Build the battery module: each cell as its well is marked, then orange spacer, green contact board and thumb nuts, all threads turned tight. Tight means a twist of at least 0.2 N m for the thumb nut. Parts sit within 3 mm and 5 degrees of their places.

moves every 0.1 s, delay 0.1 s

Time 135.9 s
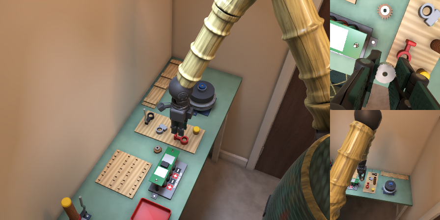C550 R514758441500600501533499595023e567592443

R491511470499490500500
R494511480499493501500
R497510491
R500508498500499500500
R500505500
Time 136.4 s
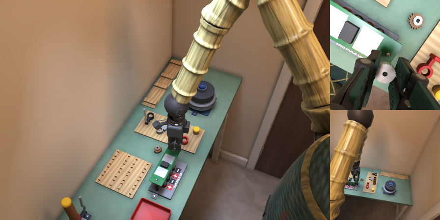C550 R511764429500600500519500598023e557595437

hold
hold
hold
hold
hold
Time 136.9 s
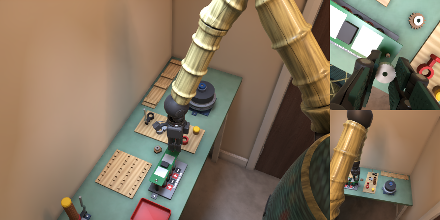C550 R511764429500600500518500598023e556595437

hold
R500500500
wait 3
R500500500
R499501500
R498502500
R498504500
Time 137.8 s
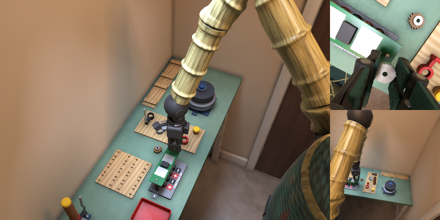C550 R511765429500600500518500598023e555596437

R498505500
R498504501
R498504501
R498504500
R498504500
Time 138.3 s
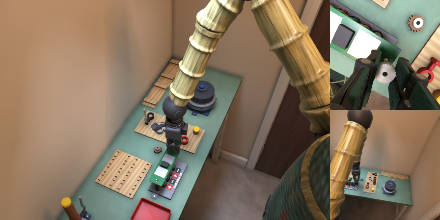C550 R509767429501600500518500598023e553598437

R498504500
R498505500
R498505501
R498505501
R499505500
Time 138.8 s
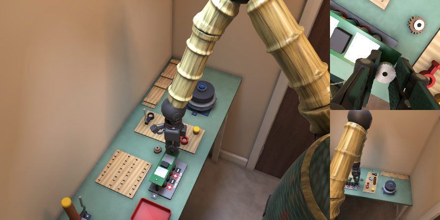C550 R508770430500600500518500598023e551600437

R500505499
R501504499
R500505500
R500504500
hold
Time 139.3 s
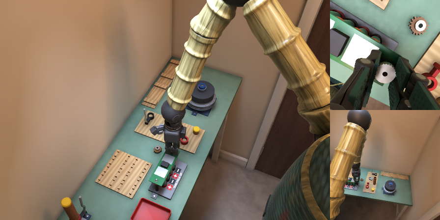C550 R508773430500600500518500598023e548602437

hold
R500502500500522500500
R500502500500544500500
R500502500500551500500
R500502501500551500500e485498474
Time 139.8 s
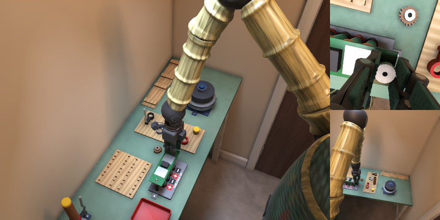C550 R508773430500600500557500582023e546601433

R500502501500552500500
R500502501501552499500
R500502501501552499500
R500502501501552499500
R500502501500552499500
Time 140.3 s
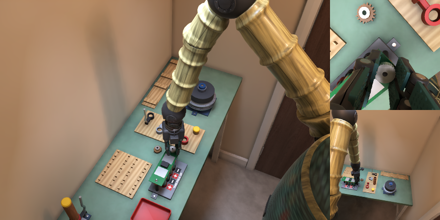C550 R508773430500600500600500498023e540599421

R500501501500552499500
R501501501500552499500
R501501501501552499500
R501501501500552499500
R501501501500552499500e488503476
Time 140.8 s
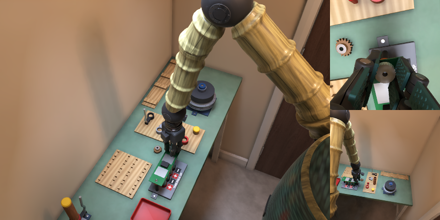C550 R508773430500600500554500416023e536599412

R501501501500552499500
R501501501500552499500
R501501501500552499500
R501501501500552499500
R501500501500549499500e485509465
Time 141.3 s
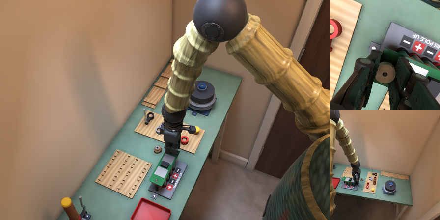C550 R508773429500600500451499413023e530601397

R501500501500546499500e486509467
R501500501501546499500e491507479
R501500501501546499500e497503492
R501500501500545499500e498502496
R501500501500545499500e497502494
